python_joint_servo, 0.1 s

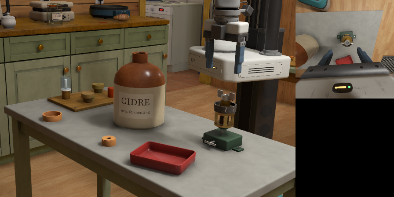R joints -56 53 56 1 73 34, 453 580 224, -2 -1 -100, -36 93 0, 80. Torso joints 487. Camera 1135 1544 455, -41 -87 -27, -91 42 3
arm.servo_j([-0.972, 0.921, 0.972, 0.009, 1.266, 0.597])
arm.gripper.move(0.080)
torso.move(0.487)

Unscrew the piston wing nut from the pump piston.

arm.servo_j([-0.979, 0.928, 0.974, -0.004, 1.240, 0.653])
